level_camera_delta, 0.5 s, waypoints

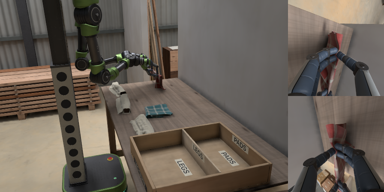R 70 553 1956, 63 76 17, -73 65 -20, 0, tips 0 -9 144, 12 6 147, -12 8 146. L 33 553 2108, 61 76 23, 71 -65 28, 0, tips 0 10 145, 12 -5 146, -12 -5 147. Base. Camera 685, -2 35 94, 100 4 0

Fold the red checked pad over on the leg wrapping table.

R457531488502500492500t500509496i500490496m500493497 L457531487503501492500t500487494i500508496m500510496 B500500500
